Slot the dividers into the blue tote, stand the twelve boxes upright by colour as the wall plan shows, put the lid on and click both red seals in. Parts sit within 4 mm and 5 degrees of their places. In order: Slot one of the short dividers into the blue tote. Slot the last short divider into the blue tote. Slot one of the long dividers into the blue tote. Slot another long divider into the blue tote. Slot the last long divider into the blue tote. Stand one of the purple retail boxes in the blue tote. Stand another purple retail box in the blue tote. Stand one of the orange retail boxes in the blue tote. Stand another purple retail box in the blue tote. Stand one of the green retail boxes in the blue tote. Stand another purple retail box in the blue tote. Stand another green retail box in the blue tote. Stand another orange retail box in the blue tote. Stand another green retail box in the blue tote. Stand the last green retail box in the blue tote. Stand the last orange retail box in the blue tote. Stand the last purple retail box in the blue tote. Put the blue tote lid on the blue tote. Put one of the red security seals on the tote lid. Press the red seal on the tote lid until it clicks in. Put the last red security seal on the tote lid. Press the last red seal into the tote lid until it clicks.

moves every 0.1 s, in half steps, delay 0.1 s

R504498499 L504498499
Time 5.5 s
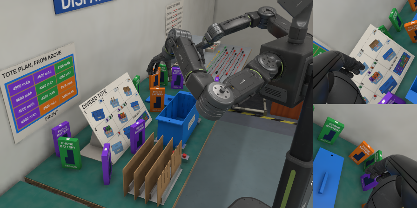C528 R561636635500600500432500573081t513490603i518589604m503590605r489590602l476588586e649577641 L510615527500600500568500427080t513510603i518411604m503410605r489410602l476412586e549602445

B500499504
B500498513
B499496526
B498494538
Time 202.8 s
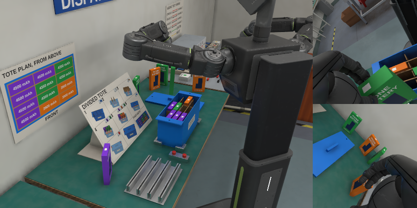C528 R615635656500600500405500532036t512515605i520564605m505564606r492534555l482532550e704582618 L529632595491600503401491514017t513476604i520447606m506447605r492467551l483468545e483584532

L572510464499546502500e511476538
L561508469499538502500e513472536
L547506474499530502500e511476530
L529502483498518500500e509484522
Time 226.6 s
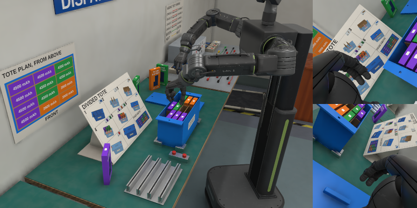C528 R540662663500600500448500415047t512510605i520569606m506569605r491533555l482532550e601596736 L524635510500600500572500431036t512485604i520436605m505437605r492466555l482467550e613585491

R443502631500494502500
R442500629
R442502629502496500500
R442500629502496500500
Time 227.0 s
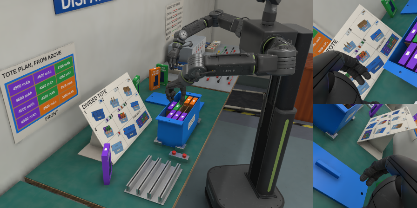C528 R530662685500600499450499413047t512510605i520569606m506569605r491533555l482532550e604598737 L524635510500600500572500431036t512485604i520436605m505437605r492466555l482467550e613585491

R442502629502496501500
R444502626500496502500
R444502620500496502500e449500477
R453500604502496501500e447502476
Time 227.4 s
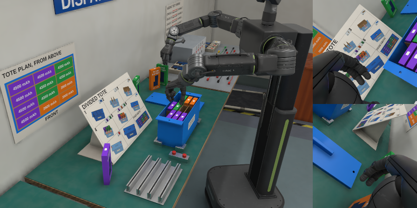C528 R520663706500600499452499412047t512510605i520569606m506569605r491533555l482532550e599599735 L524635510500600500572500431036t512485604i520436605m505437605r492466555l482467550e613585490

R462500583e449502475
R478500553e465504482
hold
hold
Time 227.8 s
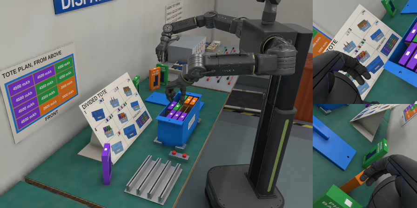C528 R514663719500600499453499412047t512510605i520569606m506569605r491533555l482532550e593599732 L524635510500600500572500431036t512485604i520436605m505437605r492466555l482467550e613585490

hold
hold
R502500500500500500500
hold
hold
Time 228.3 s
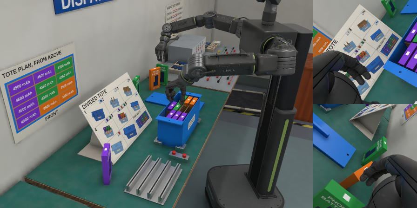C528 R514663719500600500453500412047t512510605i520569606m506569605r491533555l482532550e593599732 L524635510500600500572500431036t512485604i520436605m505437605r492466555l482467550e613585490

hold
hold
hold
R503498497
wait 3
R501526498t500504500i500497500m500497500
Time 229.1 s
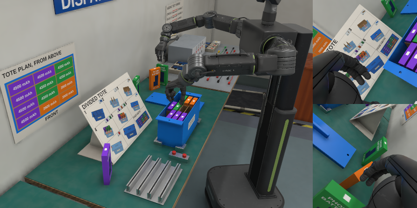C528 R514663719500600500453500412047t512510605i520569606m506569605r491533555l482532550e593599732 L524635510500600500572500431036t512485604i520436605m505437605r492466555l482467550e613585490

R501554498t500506500i500495500m500495500
R503570497t500506500i500495500
R503566497t500505500i500494500m500495500
R504544499t500505500i500494500m500495500
